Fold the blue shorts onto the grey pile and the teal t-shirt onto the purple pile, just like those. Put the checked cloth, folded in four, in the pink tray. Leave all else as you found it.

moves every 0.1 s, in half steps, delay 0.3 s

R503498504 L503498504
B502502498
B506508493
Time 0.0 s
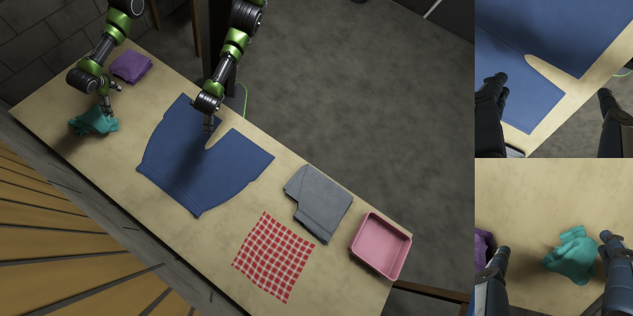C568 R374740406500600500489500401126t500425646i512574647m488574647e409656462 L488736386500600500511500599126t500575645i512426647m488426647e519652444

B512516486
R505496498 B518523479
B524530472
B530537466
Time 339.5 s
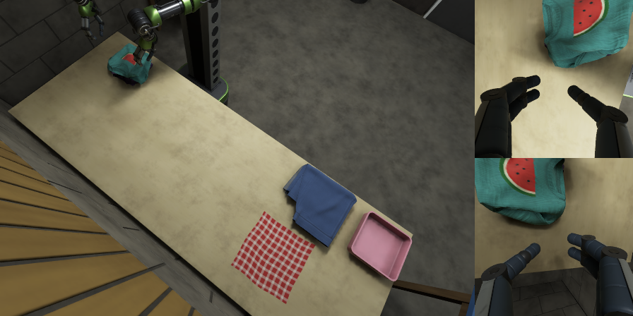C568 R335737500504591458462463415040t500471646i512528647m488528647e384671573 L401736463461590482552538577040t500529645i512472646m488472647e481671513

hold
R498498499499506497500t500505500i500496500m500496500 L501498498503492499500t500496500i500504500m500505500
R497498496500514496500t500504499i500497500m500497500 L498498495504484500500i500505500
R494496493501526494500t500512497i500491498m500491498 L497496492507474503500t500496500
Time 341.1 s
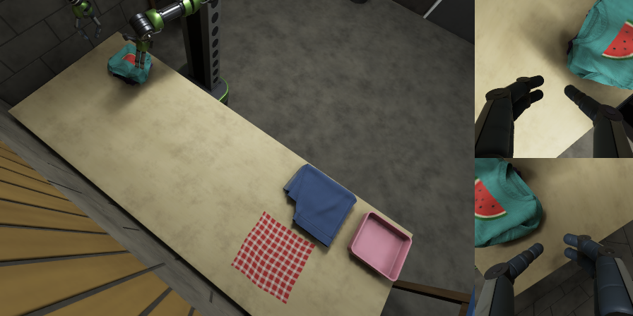C568 R331733495493591460414474456029t500476645i512522646m488522646e381671570 L399734457469592475493523597030t500524646i512477647m488477646e479671513

R494492490499540488500 L497492488511460505500
R492492489501540489500 L497492488510460507500
R492492489501540489500 L497492488511460505500
R492492489501540487500 L496492489513460506500
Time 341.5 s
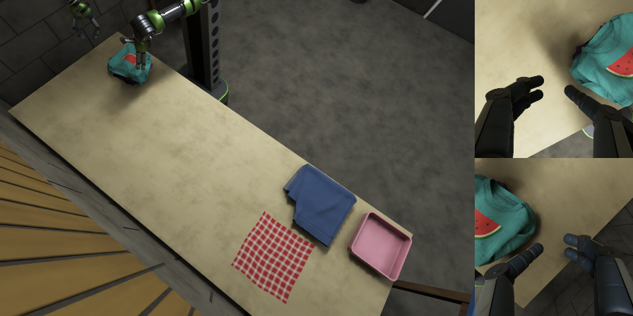C568 R329733493490592462404480478029t500476645i512522646m488522646e381671570 L398733454473593475468516593030t500524646i512477647m488477646e479671513

R494490490503538484500 L495490487515462505500
R494488490507534481500 L495488487520466505500
R493488488509532476500 L495488487523468502500
R491486487512530475500 L494488489525470503500
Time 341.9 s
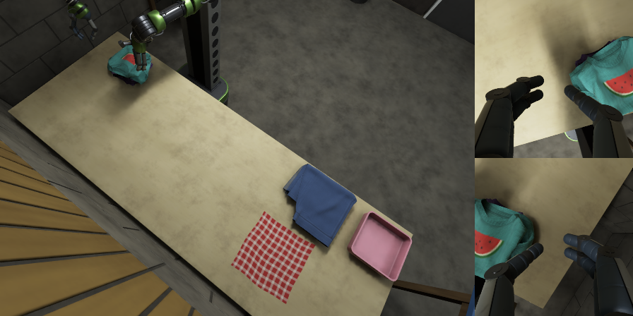C568 R327731491488593466401488502029t500476645i512522646m488522646e380671569 L397731452476594476446508584030t500524646i512477647m488477646e479671514

R493488488510530474500 L493488488525470503500
R493486488510530474500 L495488487525470503500
R494488489510530474500 L495486487525470503500
R493486488511530472500 L495488487525470503500
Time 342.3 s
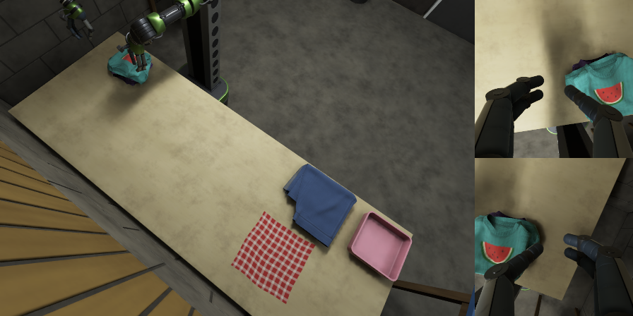C568 R326729489496597474402502521029t500476645i512522646m488522646e375670565 L396729450478597486431495572030t500524646i512477647m488477646e477671511

R492488489510530474500 L494488489525470503500
R494488490510526478500 L496490489521474503500
R496492494508520484500 L496492494517480501500
R499494497 L499494497
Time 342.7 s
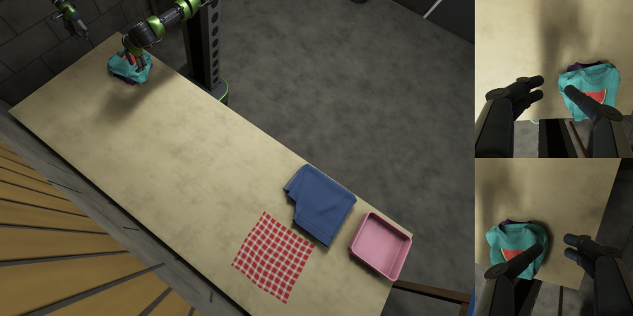C568 R325728487507598479408514537029t500476645i512522646m488522646e371669562 L395728448478598496420485559030t500524646i512477647m488477646e475671509

hold
hold
R502498501500500500500
L502500501
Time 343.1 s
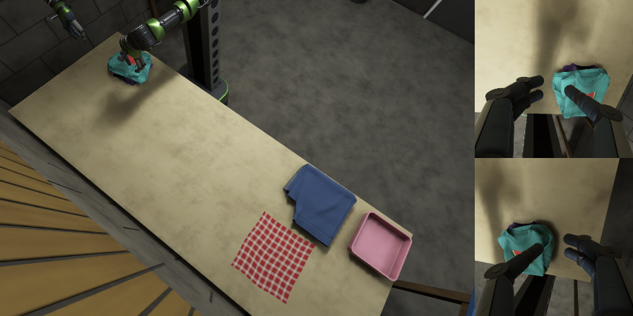C568 R324726486514597483415521548029t500476645i512522646m488522646e367668559 L394726446478598503414479548030t500524646i512477647m488477646e473671506

hold
R502506501e498508499 L502508501e499508497
R501520503e498520499 L502520501e498522499
R501536503e498536499 L502536501e498538499
R501552503e496546498 L502552501e499546497
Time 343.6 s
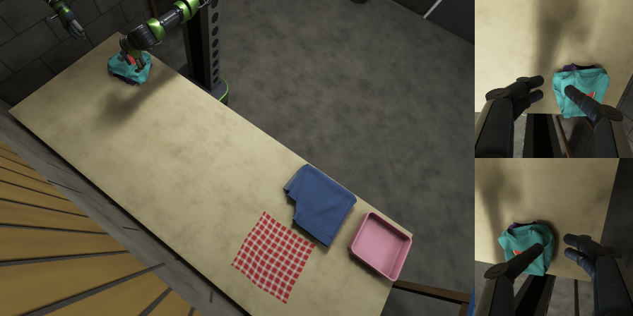C568 R324726486514597483415521548029t500476645i512522646m488522646e367668559 L394726446478598502415479548030t500524646i512477647m488477646e473672506

R502560501e496550498 L502560501e499550497
R502558501e496550498 L502558501e499550497
R502552501e498550499 L502552501e498550499
R502548501e498550499 L501548503e498550499
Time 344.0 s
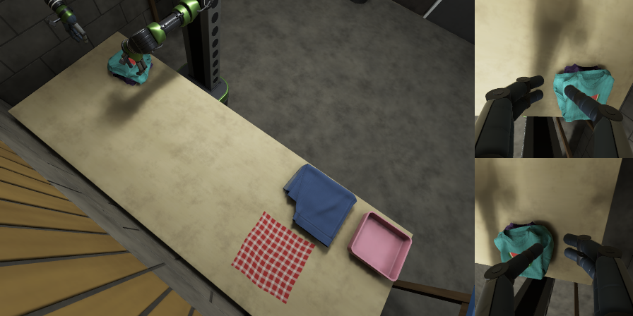C568 R324734486514597483415521548029t500476645i512522646m488522646e367675559 L394734446478598502415480548030t500524646i512477647m488477646e473679506

R502548501e498550499 L501548503e498550499
R502550501e498550499 L501550503e498550499
R502548501e498550499 L502548501e498550499
R502546501e498550499 L502548501e498550499
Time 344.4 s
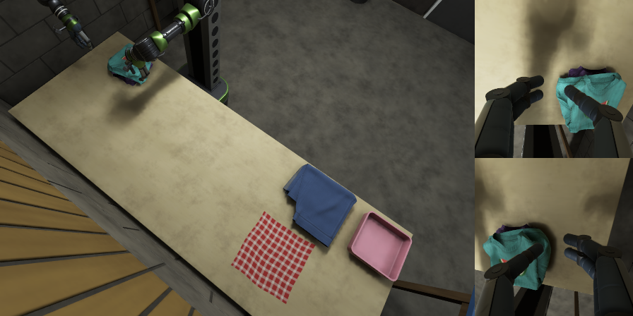C568 R324743486514597483415521548029t500476645i512522646m488522646e367684559 L394743446478597502415479548030t500524646i512477647m488477646e473688506

R501544503e498550499 L502544501e498550499
R501538503e498550499 L502538501e498550499
R501524503e498536499 L502524501e500538500
hold
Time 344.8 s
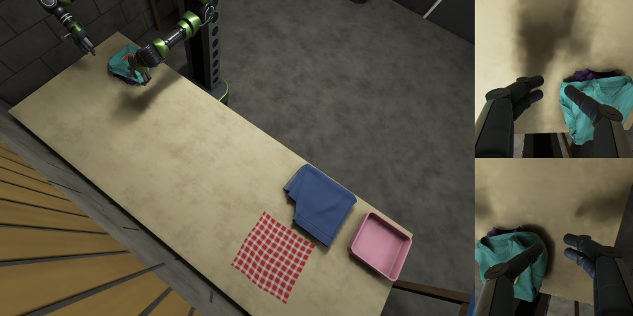C568 R324752486514597483415521548029t500476645i512522646m488522646e367693559 L394752446478598502415480548030t500524646i512477647m488477646e473697506

hold
hold
R502500501
hold
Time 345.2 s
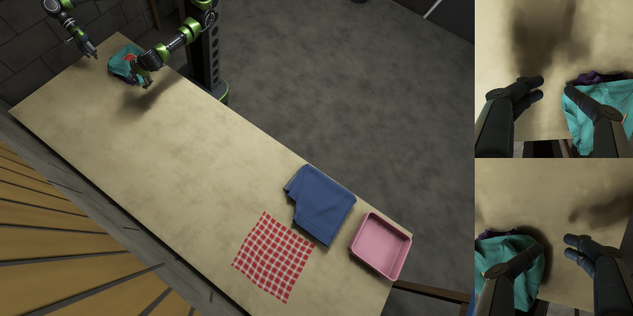C568 R324756486514597483415521548029t500476645i512522646m488522646e367698559 L394756446478598502415480548030t500524646i512477647m488477646e473702506

Rt500499500i500502500m500502500 Lm500499500
R508496497t500498500i500503500m500503500 L502498501503496499500t500506500i500494500m500494500
R519492493499496502500 L504498500505490498500
R535488486499494502500m500501500 L507498499509480495500
R550484477500490504500 L510498498511472492500
R562480472500488504500 L512498497514466489500
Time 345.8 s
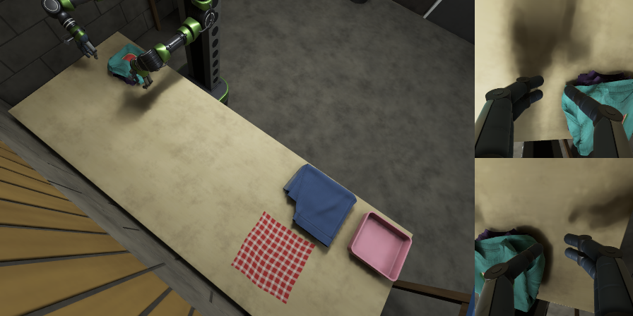C568 R325756485514597483415521548033t500475645i512524646m488524647e368698559 L394756446478598503414479547035t500527646i512474647m488474646e473701506

R567478470499488506500 L513498495516464490500
R567476470497488505500 L513498495517464488500
R565476469498488504500 L513498495517464488500
R571484467498486504500 L511500496515464487500
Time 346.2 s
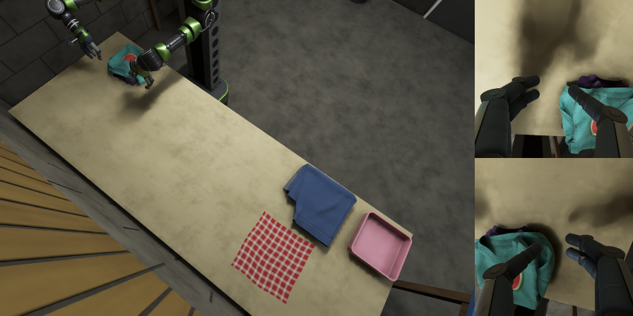C568 R333753481513598484411518542034t500474645i512525646m488525647e372699560 L396756446483598507406481530042t500530646i512471647m488472646e473701507

R582494461500482504500 L510502498513466486500
R594500456499478506500 L507504499511468485500
R600504452499478506500 L506504501511470485500
R600506452499478506500 L507504499511470485500
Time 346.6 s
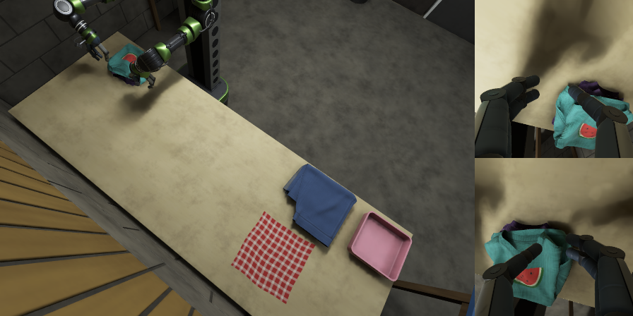C568 R345750475511598484408516535034t500474645i512525646m488525647e375699560 L398756445488598514401487506042t500530646i512471647m488471646e473701506

R600508452499478506500 L507504499511470485500
R582516461498482504500 L506504501509474486500
R557530474499490502500 L504504502504478491500
R530532488 L501502503502486496500
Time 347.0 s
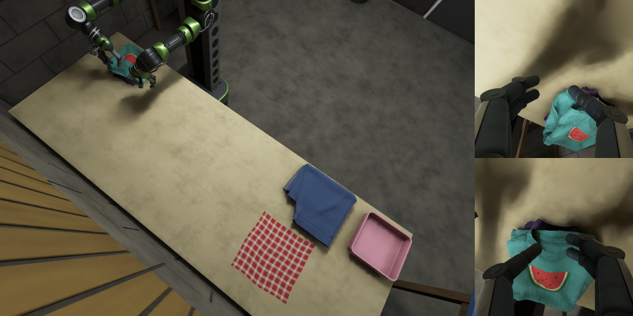C568 R363751467508599486403512522034t500474645i512525646m488525647e378699556 L399757445494598519401496487042t500530646i512471647m488471646e472701506

L501500503
hold
hold
hold
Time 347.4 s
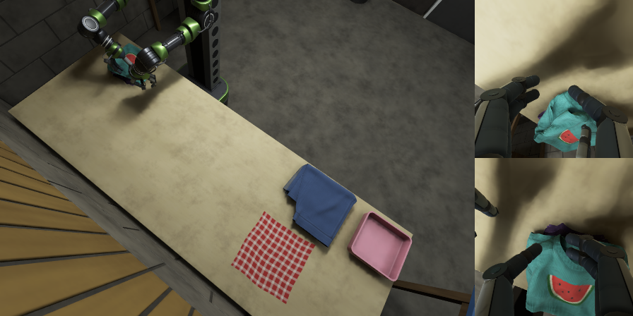C568 R372756462508599486402510516034t500474645i512525646m488525647e379699554 L400758445496598522403502475042t500530646i512471647m488471646e472701506

R500498500
R500500500
R502506501501500503500
R502514501502500505500
R502518501503500508500
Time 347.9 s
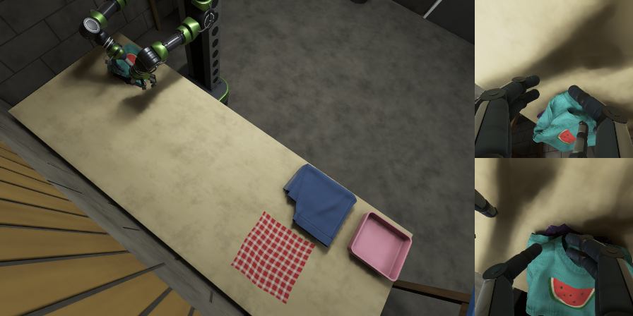C568 R372756462508599486402510516034t500474645i512525646m488525647e379699554 L400758445496598522403502474042t500530646i512471647m488471646e472701506

R501520503505500509500
R503520504505500509500
R503518504505500509500
R502512501
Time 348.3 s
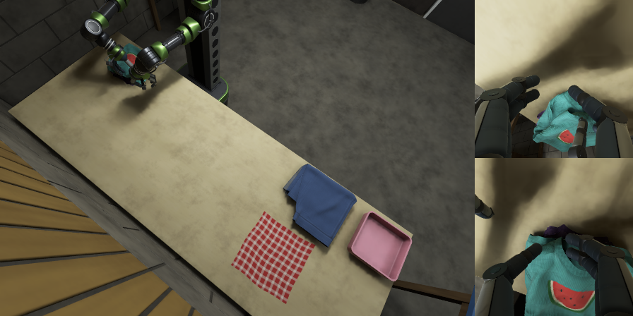C568 R372758461505599487402507517034t500474645i512525646m488525647e380698553 L400758445496598522403502474042t500530646i512471647m488471646e472701506

hold
hold
hold
R501498503
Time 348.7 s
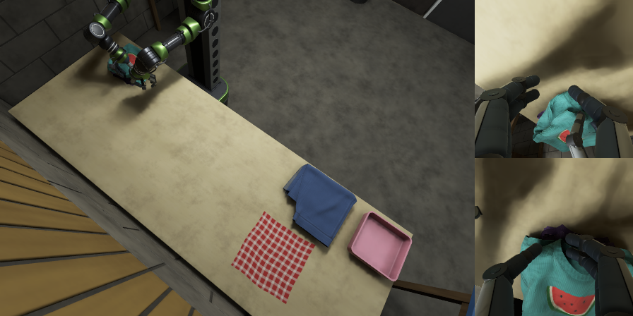C568 R372761462500599490401502517034t500474645i512525646m488525647e380698553 L400758445496598522403502474042t500530646i512471647m488471646e472701506

hold
Rt500504500i500495500m500495500
hold
Rt500504500m500495500
Rt500504500i500495500m500495500
Rt500504500i500495500m500495500
Rt500504500m500495500
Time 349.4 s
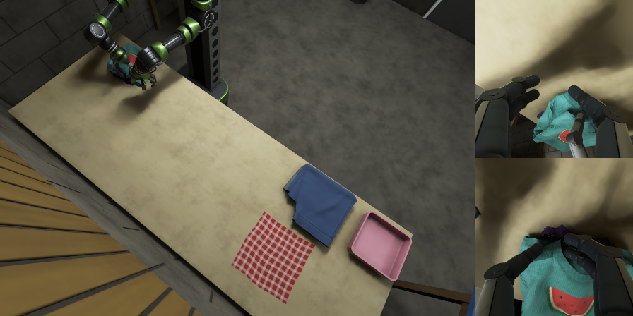C568 R372762462500599490401502517027t500477645i512521646m488521647e380698553 L400758445496598522403502474042t500530646i512471647m488471646e472701506

Rt500504500i500495500m500495500
Rt500504500i500495500m500495500
Rt500504500i500495500m500495500
Rt500504500i500495500m500495500
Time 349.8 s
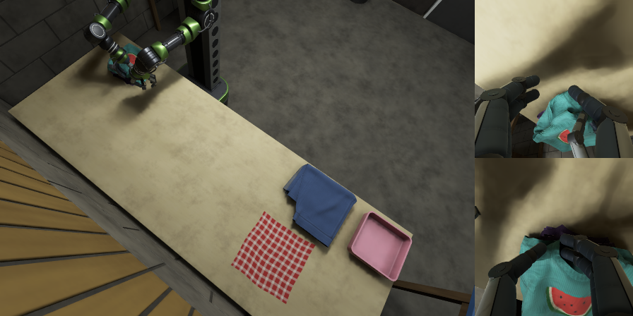C568 R372762462500599490401502517017t500482645i512517646m488516647e380698553 L400758445496598522403502474042t500530646i512471647m488471646e472701506

Rt500504500i500495500m500495500
Rt500504500i500495500m500495500
Rt500504500i500495500m500495500
Rt500504500i500495500m500495500
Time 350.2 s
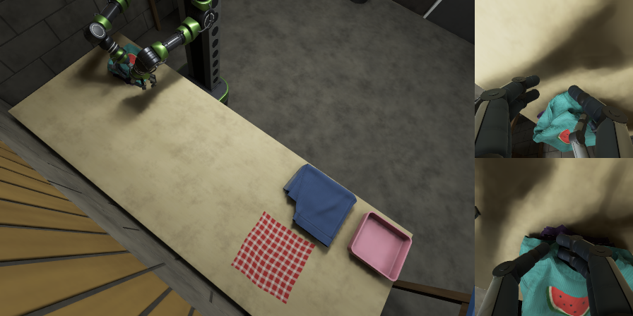C568 R372762462500599490401502517007t500486645i512511647m488510647e380698553 L400758445496598522403502474042t500530646i512471647m488471646e472701506

Rt500505500i500495500m500494500
Rt500505500i500495500m500494500
Rt500505500i500495500
Rt500506500
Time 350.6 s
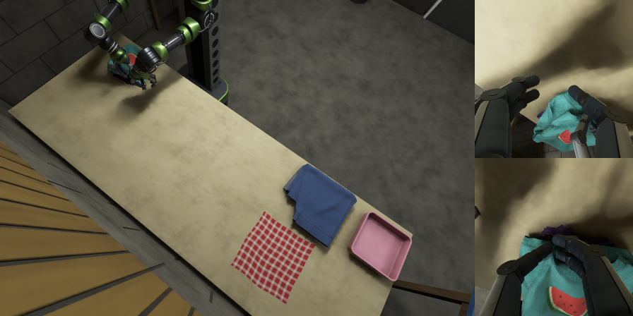C568 R372762462500599490401502517000t500491645i512505647m488505647e380698553 L400758445496598522403502474042t500530646i512471647m488471646e472701506

Rt500503499i500498499m500495498
Rt500513493i500490495m500488494
Rt500522488i500483491m500481490
Rt500526484i500480489m500477487
hold
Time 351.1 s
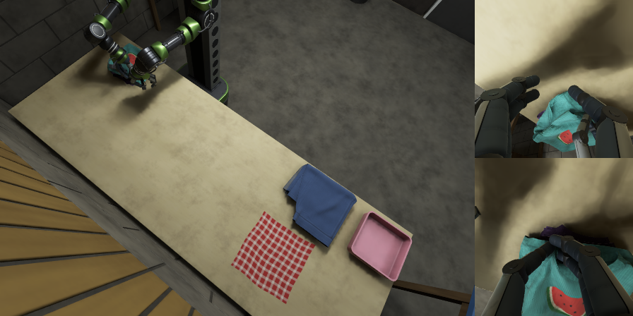C568 R372762462500599490401502517000t500493646i512502647m488504648e380698553 L400758445496598522403502474042t500530646i512471647m488471646e472701506

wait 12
R501496503496500500500 L499500502
R502492505490502498500 L498502504
R501486507484506497500 L496506505
R502482510478508496500 L494506504
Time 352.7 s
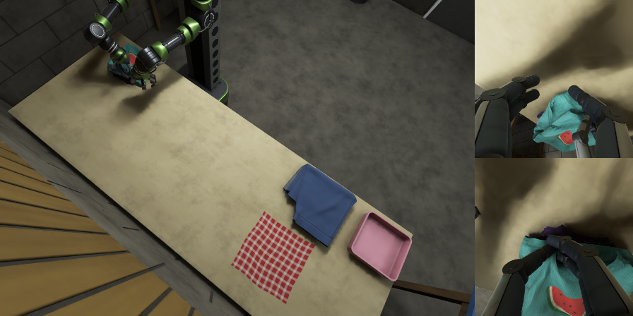C568 R372761462500599489401502517000t500496645i512498646m488503648e380698553 L400758445496598522403502474042t500530646i512471647m488471646e472701506

R501484512475508497500 L493508506501500498500
R502486514474508499500 L490508506
R502488514474508499500 L489508508
R504488515474508499500 L488508507503500499500
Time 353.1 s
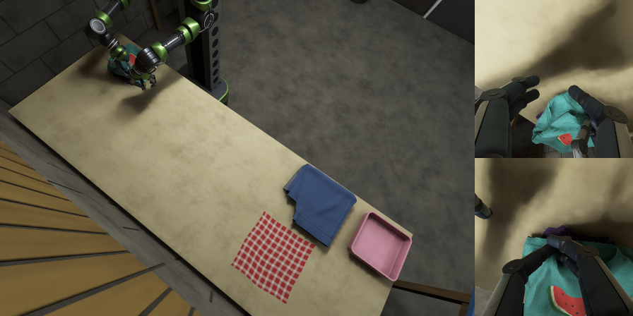C568 R373759463502597478402506520000t500496645i512499646m488503648e382700561 L399759445496598522403502475042t500530646i512471647m488471646e472701505

R504490515474510499500 L488508507
R504490515473510501500 L488508507503500499500
R504490515473510501500 L488506507503500499500
R504490515473508501500 L488506507
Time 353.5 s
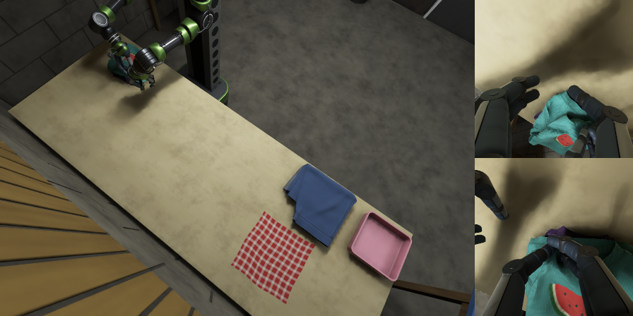C568 R373757464501593464403510523000t500496645i512499646m488503648e384701568 L397761446497597523403503475042t500530646i512471647m488471646e471701505

R504492515474510499500 L487508509
R504494515475512497500 L489510510
R504492515475512497500 L488510512
R503494517475512497500 L489510510
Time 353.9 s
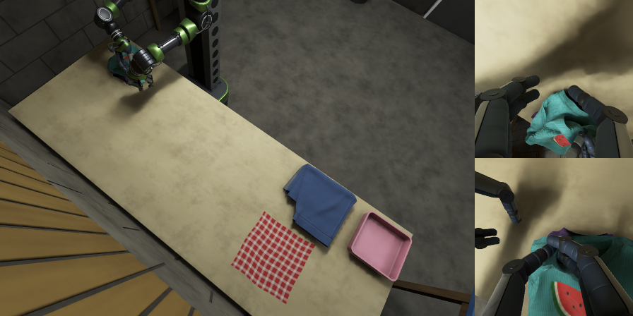C568 R374755467498586448405515527000t500496645i512499646m488503648e389701581 L394762447498597524403504475042t500530646i512471647m488471646e470701503

R503494517475512497500 L489510510
R505494518474512494500 L489510510
R506494516474512494500 L486510511
R504494515476512495500 L487510509
